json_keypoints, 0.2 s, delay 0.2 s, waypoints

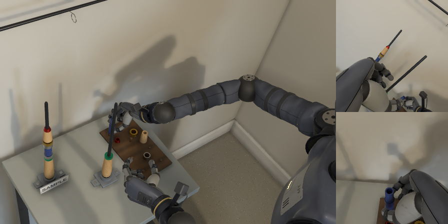R 722 -135 61, 39 42 -82, 74 -67 0, 20, tips 16 22 124, 15 72 126, 6 43 74, -10 40 66, -21 40 60. L 528 119 306, 37 -89 -25, -92 -38 0, 27, tips 15 -18 125, 15 -76 125, 6 -43 74, -10 -40 66, -21 -39 60. Camera 365 773 1303, 13 -65 -75, -90 -39 18
{"right": {"points": [675.3, -186.4, 159.3, 706.6, -122.0, 60.9, 736.5, -149.0, 61.0], "thumb": [15.5, 22.3, 124.3], "index": [15.4, 71.7, 125.6], "middle": [6.0, 43.5, 74.3], "ring": [-9.9, 40.1, 65.9], "little": [-21.2, 39.6, 59.6]}, "left": {"points": [483.7, 226.7, 336.1, 506.3, 110.4, 305.8, 549.9, 128.4, 305.8], "thumb": [14.9, -17.6, 124.5], "index": [15.1, -76.1, 125.3], "middle": [6.1, -43.4, 74.4], "ring": [-9.9, -40.1, 66.1], "little": [-21.3, -39.1, 59.8]}}

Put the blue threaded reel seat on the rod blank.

{"right": {"points": [675.8, -186.4, 160.2, 710.6, -125.9, 61.5, 732.4, -145.4, 61.6], "thumb": [15.7, 29.8, 124.3], "index": [15.5, 62.2, 125.7], "middle": [5.7, 43.9, 74.0], "ring": [-9.9, 40.1, 65.7], "little": [-21.9, 39.4, 58.8]}, "left": {"points": [484.0, 227.0, 336.2, 506.6, 110.7, 305.9, 550.3, 128.8, 305.9], "thumb": [14.5, -17.4, 124.3], "index": [14.8, -76.6, 125.0], "middle": [6.0, -43.4, 74.0], "ring": [-9.8, -40.3, 65.9], "little": [-21.5, -38.6, 59.2]}}
